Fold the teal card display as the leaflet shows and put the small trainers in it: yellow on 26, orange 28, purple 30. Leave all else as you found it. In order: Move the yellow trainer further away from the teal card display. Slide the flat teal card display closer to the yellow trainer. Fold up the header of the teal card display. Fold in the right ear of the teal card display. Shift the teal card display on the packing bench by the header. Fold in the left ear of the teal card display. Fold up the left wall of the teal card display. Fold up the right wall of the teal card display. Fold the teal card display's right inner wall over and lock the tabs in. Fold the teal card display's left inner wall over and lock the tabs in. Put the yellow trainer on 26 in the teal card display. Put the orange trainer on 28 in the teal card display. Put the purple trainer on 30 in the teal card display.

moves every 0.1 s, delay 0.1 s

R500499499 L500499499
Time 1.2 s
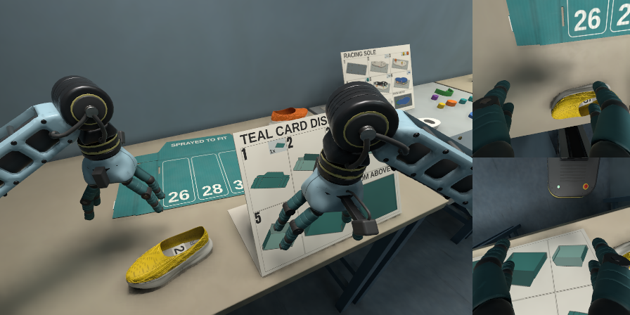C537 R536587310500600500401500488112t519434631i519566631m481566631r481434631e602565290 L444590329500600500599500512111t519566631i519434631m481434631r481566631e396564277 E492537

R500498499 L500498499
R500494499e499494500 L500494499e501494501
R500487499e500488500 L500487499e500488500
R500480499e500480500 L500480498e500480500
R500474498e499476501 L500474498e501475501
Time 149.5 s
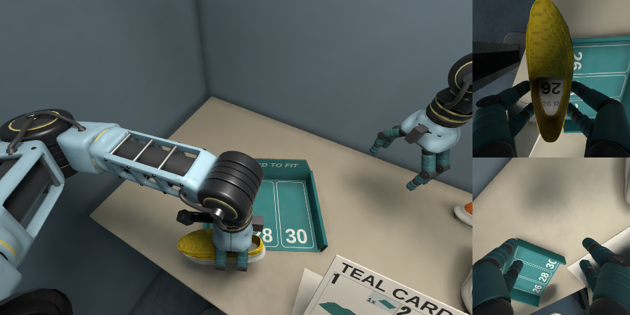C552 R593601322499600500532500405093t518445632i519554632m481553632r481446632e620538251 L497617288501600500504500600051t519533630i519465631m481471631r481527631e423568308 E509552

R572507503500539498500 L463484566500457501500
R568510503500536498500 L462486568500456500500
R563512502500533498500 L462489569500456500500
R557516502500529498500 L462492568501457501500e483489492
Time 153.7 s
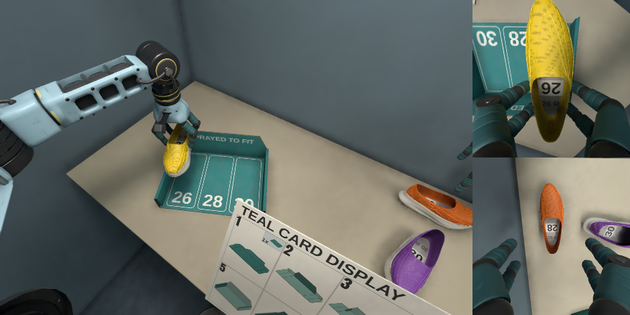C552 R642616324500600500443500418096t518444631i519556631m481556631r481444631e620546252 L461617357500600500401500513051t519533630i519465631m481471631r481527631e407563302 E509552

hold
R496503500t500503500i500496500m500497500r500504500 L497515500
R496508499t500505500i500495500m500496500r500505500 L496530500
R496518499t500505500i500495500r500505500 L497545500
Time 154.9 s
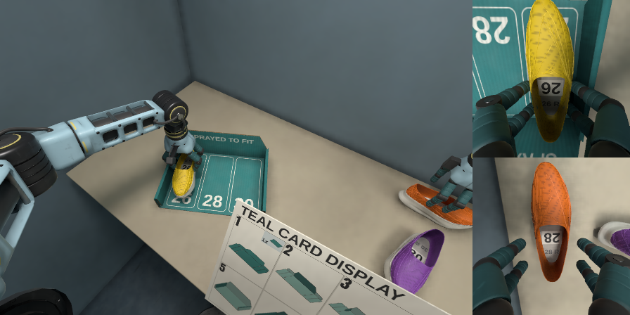C552 R641642324500600499443499418070t519458631i519543631m481546631r481457631e618555257 L460647357500600500401500513051t519533630i519465631m481471631r481527631e411574301 E509552

R499518499t500505500i500495500m500496500r500505500 L499504499
R499509499t500505500i500495500m500496500r500505500
Rt500505500i500495500m500495500r500505500
Rt500505500i500499500r500505500
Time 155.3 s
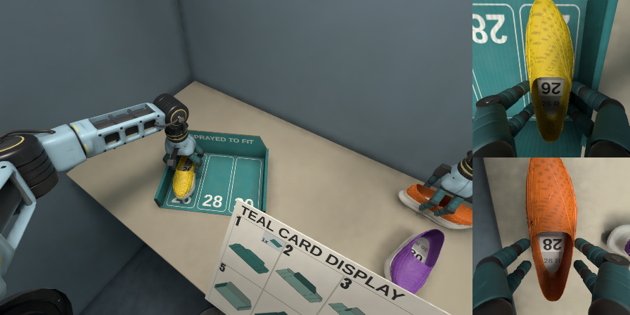C552 R641648324500600500443500418060t519463631i519539631m481542631r481462631e616559260 L460649358500600500401500513051t519533630i519465631m481471631r481527631e411575301 E509552

Rt501500500m500495500r500505500
Rt500499500m500495500r500505500
Rm500495500r500505500
Rm500495500r500505500
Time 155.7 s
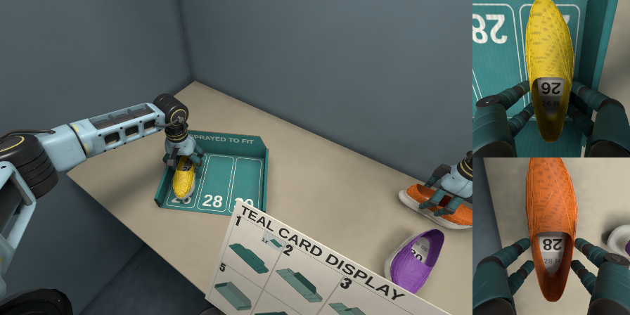C552 R641648324500600500443500418060t519463631i519539631m481537631r481467631e616559260 L460649358500600500401500513051t519533630i519465631m481471631r481527631e411575301 E509552

Rm500495500r500505500
Rm500495500r500501500
Rt500501500i500498500m500498500r500502500
Rt500510499i500485499m500486497r500514497
Rt500518497i500472495m500474493r500526492 Lt500484497i500527493m500525493r500476492
R499496499t500523494i500465491m500466488r500534487 L499499499t500495499i500509498m500509498r500492498
R499491499 L499496499t500501500i500499500m500499500r500501500
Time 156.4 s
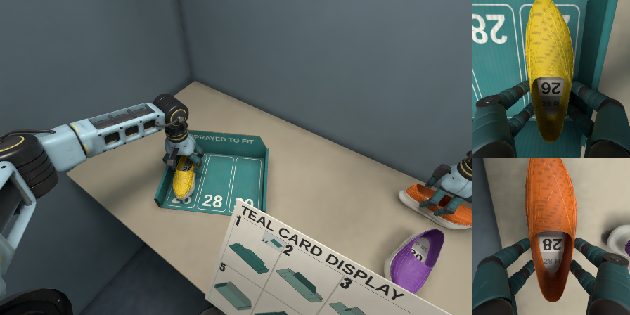C552 R641648324500600500443500418056t519465631i519538631m481532631r481471631e616559260 L460649358500600500401500513051t519533630i519465631m481471631r481527631e411575301 E509552

R499482499 L499490499t500503500i500497500m500497500r500503500
R499472498i500465490 L499482499t500505500i500495500m500495500r500505500
R498459498 L499471498t500510500i500491500m500488500r500515500
R497450499500501500500 L499461498t500507500i500494500r500513500
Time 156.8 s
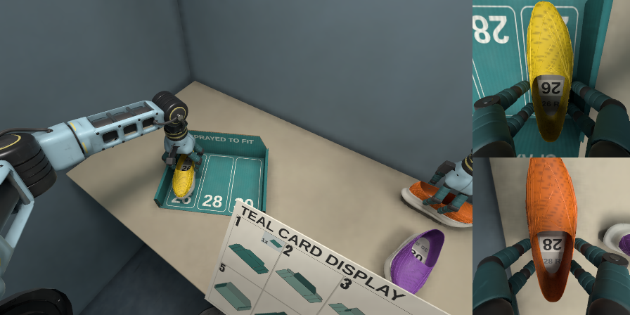C552 R641643324500600500443500418055t519466630i519537631m481532631r481472631e617556258 L460646358500600500401500513057t519536630i519462631m481468631r481530631e410574301 E509552

R489448500500503500500e505476490 L499452499t500503500i500498500m500492500r500509500e497491502
R480452501500506500500 L499447499m500497500e495480503
R467459503500509500500 L499444499e496477504
R456466504499510500500 L499445499e497474505
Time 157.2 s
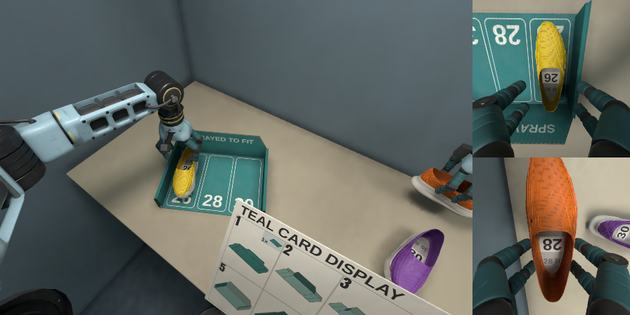C552 R638627325501600501441501420055t519466630i519537631m481532631r481472631e620549253 L460631358500600500401500513069t519542630i519457631m481458631r481542631e408569301 E509552

R447471505499512501500 L499461499e499484503
R440474505499513501500 Le502492503
R434476506500515501500 L499494499
R428478507500516500500
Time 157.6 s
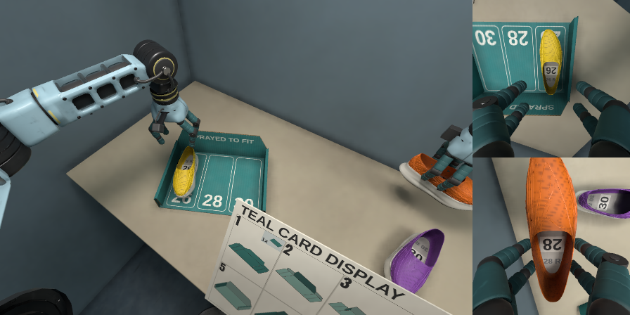C552 R622616327501600500430501428055t519466630i519537631m481532631r481472631e620543252 L460616358500600500401500513068t519542630i519458631m481458631r481542631e406562302 E509552

R423480508500517501500
R419482508500519501500
R417485508500520501500e477485532
R415487508500520501500e471483536
